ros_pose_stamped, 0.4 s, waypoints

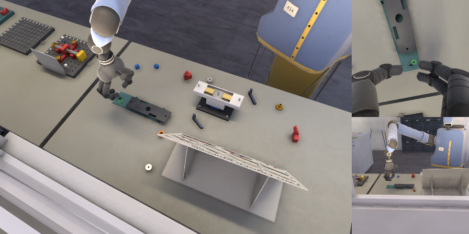R 905 -300 937, -1 0 -100, 100 10 -1, 31, tips 0 -28 159, 15 26 160, -15 26 160. Base. Camera 1088 376 1746, -29 -44 -85, -77 63 -6
pose: {position: {x: 0.9050, y: -0.2997, z: 0.9367}, orientation: {x: -0.672, y: -0.741, z: 0.002, w: 0.002}}
gripper: {position: 0.0313}
thumb: {thumb_x: 0.0000, thumb_y: -0.0277, thumb_z: 0.1585}
index: {index_x: 0.0152, index_y: 0.0261, index_z: 0.1600}
middle: {middle_x: -0.0152, middle_y: 0.0261, middle_z: 0.1600}
base: {forward: 0.0000, left: 0.0000, turn_left: 0.000}

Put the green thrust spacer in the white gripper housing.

pose: {position: {x: 0.9108, y: -0.3078, z: 0.8929}, orientation: {x: -0.679, y: -0.734, z: 0.000, w: 0.000}}
gripper: {position: 0.0316}
thumb: {thumb_x: 0.0000, thumb_y: -0.0275, thumb_z: 0.1585}
index: {index_x: 0.0152, index_y: 0.0264, index_z: 0.1598}
middle: {middle_x: -0.0152, middle_y: 0.0264, middle_z: 0.1597}
